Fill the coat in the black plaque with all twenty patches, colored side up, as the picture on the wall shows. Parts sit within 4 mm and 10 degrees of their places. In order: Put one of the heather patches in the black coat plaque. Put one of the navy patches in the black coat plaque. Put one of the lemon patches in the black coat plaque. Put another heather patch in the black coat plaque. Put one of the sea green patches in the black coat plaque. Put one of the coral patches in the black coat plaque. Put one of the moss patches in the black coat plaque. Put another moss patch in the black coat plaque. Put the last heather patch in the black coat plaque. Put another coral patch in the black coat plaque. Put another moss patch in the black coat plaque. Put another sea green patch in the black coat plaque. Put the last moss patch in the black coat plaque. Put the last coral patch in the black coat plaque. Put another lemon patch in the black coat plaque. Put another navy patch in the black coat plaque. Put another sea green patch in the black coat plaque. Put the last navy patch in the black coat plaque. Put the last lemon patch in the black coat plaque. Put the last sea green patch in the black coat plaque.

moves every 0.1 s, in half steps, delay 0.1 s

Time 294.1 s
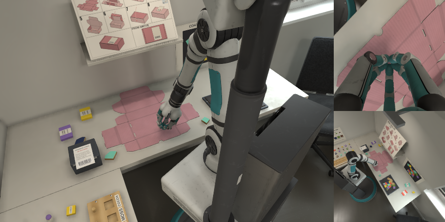C543 R478709445458591498470488595007t500488646i511496645m507509645r493509646l489496646e530566399

R381486451497504516500
R383472447497504516500
R383458445495506515500
R383450445495506515500
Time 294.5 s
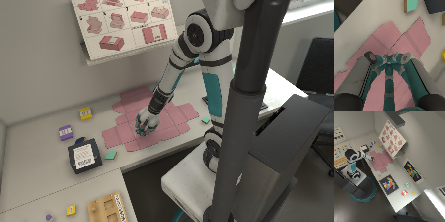C543 R452704434450586498475488596007t500488646i511496645m507509645r493509646l489496646e524566394

R385446448495504515500
R388452449495504515500
R403484456496504513500
R421518464496504511500
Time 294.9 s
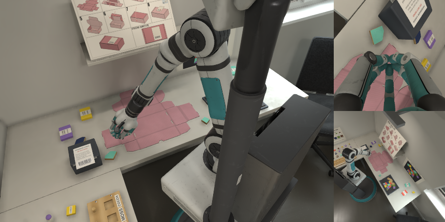C543 R428696423442581497479489597007t500488646i511496645m507509645r493509645l489496646e519566390

R445538476498502508500
R467546485
R487552494
R498550499
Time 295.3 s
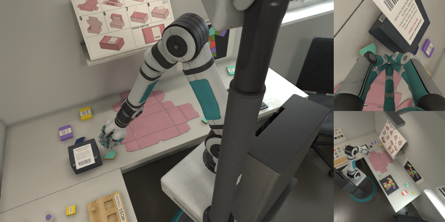C543 R420706419440580497481489598007t500488646i511496645m507509645r493509646l489496646e507571394

R502534501
R504514501
R504502501
R502498501499500502500
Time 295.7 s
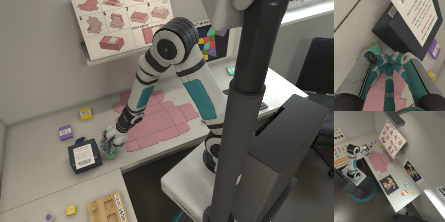C543 R420711419439579497481489598007t500488646i511496645m507509645r493509646l489496646e503573397

R502498501
hold
R502498501500498500500
R501498503501488498500
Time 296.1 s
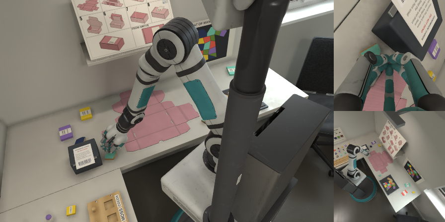C543 R420711419439579496480490597007t500488646i511496645m507509645r493509646l489496646e503574397

R498500506501476496500
R495504509502466494500
R493506508502460494500
R493504508500460494500
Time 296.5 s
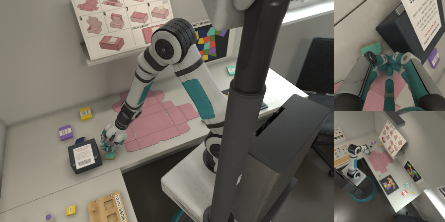C543 R418712420444581483458489590007t500488646i511496645m507509645r493509646l489496646e501576401

R492504506500464494500
R494506504502474494500
R497510501501484496500
R500514500500492500500
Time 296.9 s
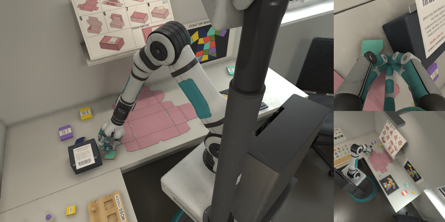C543 R417714421452584473440491580007t500488646i511496645m507509645r493509646l489496646e498579405

R501516498
R503510497
R506502494500500500500
R511496487
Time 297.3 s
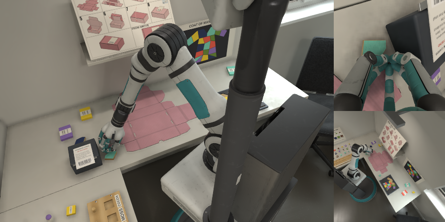C543 R417717420452583472439491579007t500488646i511496645m507509645r493509646l489496646e496581406

R517496480
R523498480
R526498483
R529498488
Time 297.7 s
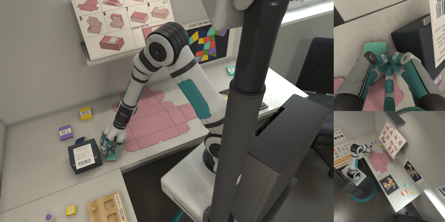C543 R421716416452583472439491579007t500488646i511496645m507509645r493509646l489496646e498579404

R528500492
R522498497
R516496497
R504490499
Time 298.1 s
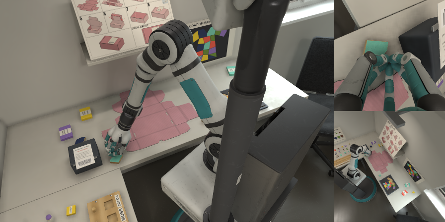C543 R426716415452583473439491579007t500488646i511496645m507509645r493509646l489496646e500577403

R497484501
R496470501
R500460500
R502470501
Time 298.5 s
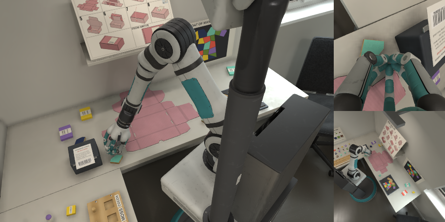C543 R425711415452583473439491579007t500488646i511496645m507509645r493509646l489496646e503575401

R502488501
hold
hold
hold
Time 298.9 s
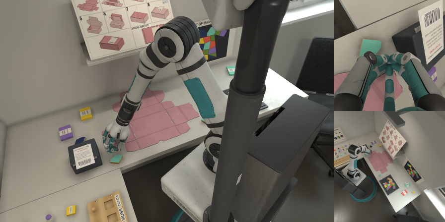C543 R425710415452583472439491579007t500488646i511496645m507509645r493509646l489496646e504574400

hold
R504498499
hold
R504496501
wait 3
R503474499t500500499i499500499m500499499r500499499l501500499
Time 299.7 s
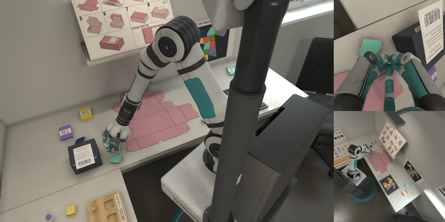C543 R425709415452583472439491579007t500488646i511496645m507509645r493509646l489496646e504574400

R504452499t500491501i508497501m505507501r495507501l492498501
R506452496502500494500t500481501i519494501m512516501r488516501l481494501
R506468494506502487500t500478501i522493501m514519501r486519501l478493501
R510482489511502478500
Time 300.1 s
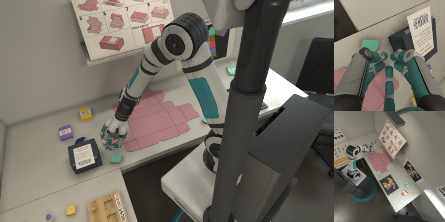C543 R426701415456586474439492579037t500472647i524492646m515521646r485521646l475492646e510570395

R514492483514504471500
R515496480517506466500
R518496478518506464500
R519498481518506464500i501500500
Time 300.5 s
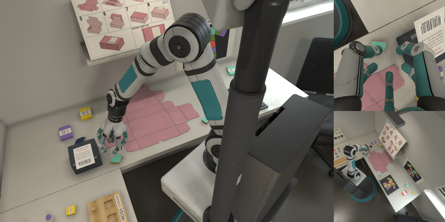C543 R429700411477596486441497580056t500464647i533489646m521529646r479529646l466489647e510569390

R516498482520506464500
R513508485518506470500
R511528491513504479500
R508544494506502489500
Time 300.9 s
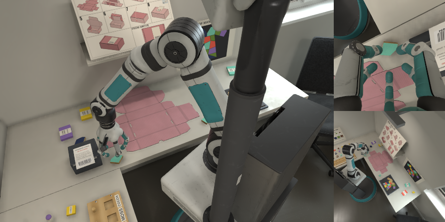C543 R432703408498600499443499582056t500464647i534489646m521529646r479529646l466489647e505571387

R505550497501502496500
R504540499
hold
R502502501
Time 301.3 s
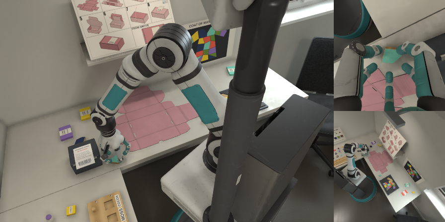C543 R433712408500600500444500583056t500464647i534489646m521529646r479529646l466489647e499574388

R502498501
hold
R503506499
R502520501500498500500
R502530501
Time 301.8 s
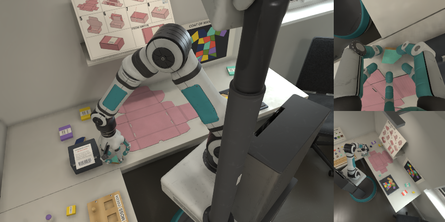C543 R433713408500600500444500583056t500464647i534489646m521529646r479529646l466489647e497575389

R502526501
R504516501
hold
R503500499
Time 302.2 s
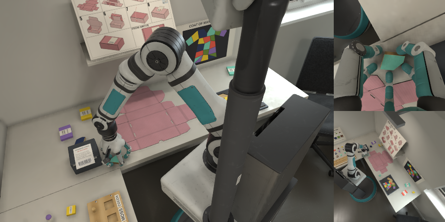C543 R433718408500600500443500582056t500464647i534489646m521529646r479529646l466489647e495577390

Rt500501500i499500500m499499500r501499500l501500500
Rt500505500i496501500m497497500r503496500l505501500
hold
Rt500505500i496502500m497496500r503496500l505502500
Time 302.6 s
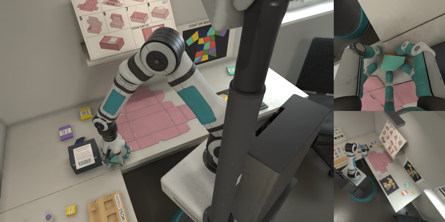C543 R432718408500600500443500582052t500467647i532489647m520528646r480527646l468489647e495577389

Rt500505500i495502500m498496500r503496500l505502500
Rt500505500m498496500r503496500l505502500
Rt500505500i495502500m499499500r503496500l505502500
Rt500499500i501500500m501500500r501500500l505502500
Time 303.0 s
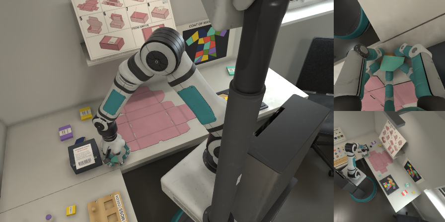C543 R432718408500600500443500582043t500472647i529491647m518525647r483523647l473491647e495577389

Rt500503498i495501498m498496498r502497498l504501498
Rt500504498i494502497m496494497r503495497
R502498501m496495498r503496498l504501498
R502488501t500503499i495502498l504502498
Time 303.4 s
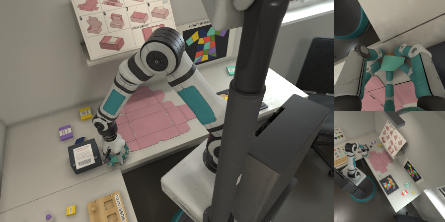C543 R432718408500600500443500582041t500473646i528490647m518525646r484523646l475491646e495577389

R502476501m498495499
R503464499
R503456499
R504468501
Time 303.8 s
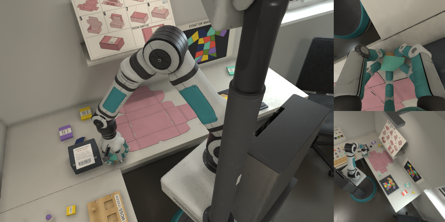C543 R432713408500600500443500582041t500473646i528490646m518525647r484523646l475491646e499574388

hold
R502498501
hold
R503494499m497495498l503503499
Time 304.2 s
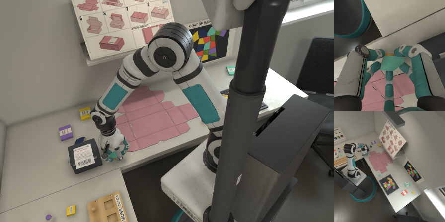C543 R433710408500600500443500582041t500473646i528490646m518525647r484523646l475491646e500573388

R503476499
R504454501
R512452508
R522462516500498500500
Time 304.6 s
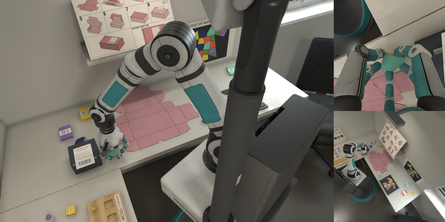C543 R433704408500600500443500582041t500473646i528490646m518525647r484523646l475492646e505571387

R543480531500494500500
R562494548500492500500
R582516565500492500500
R595536575500490500500
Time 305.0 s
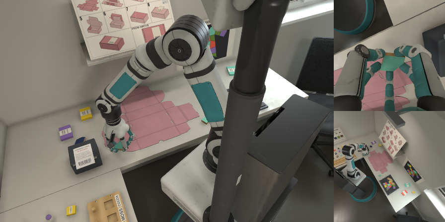C543 R443701416500600500440500580041t500473646i528490646m518525647r484523646l475492646e512568389

R604544580501488498500
R606538581503488499500
R606522581502488501500
R606506581502488501500
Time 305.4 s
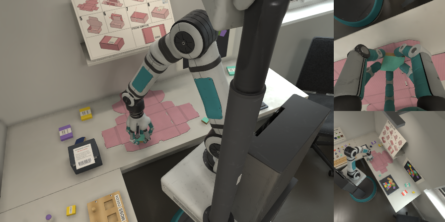C543 R465709433500600500433500575041t500473646i528490646m518525647r484523646l475492646e517568395

R606500581503488499500
R606498583501488498500i496503499r502496499l503502499
R607498583501488498500
R606498583503490499500
